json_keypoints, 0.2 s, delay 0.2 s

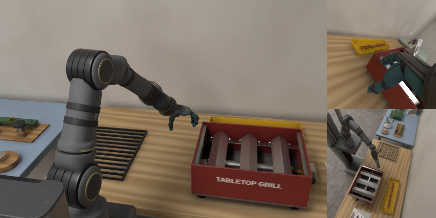R 537 -163 991, 25 5 -97, 44 -89 7, 69, tips 12 -2 104, 20 80 105, 6 80 105. Base. Camera -502 -368 1621, 85 22 -47, 23 -97 -4
{"arm": {"points": [506.8, -169.3, 1107.0, 517.3, -123.0, 988.1, 556.9, -202.7, 994.1], "thumb": [12.2, -1.6, 104.4], "index": [20.2, 80.1, 105.3], "middle": [5.9, 80.3, 105.2]}, "base": [0.0, 0.0, 0.000]}

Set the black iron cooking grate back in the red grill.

{"arm": {"points": [541.6, -80.2, 1071.7, 531.6, -39.7, 950.7, 594.2, -102.8, 957.2], "thumb": [12.3, -1.5, 104.4], "index": [20.1, 80.5, 105.2], "middle": [5.8, 80.5, 105.3]}}
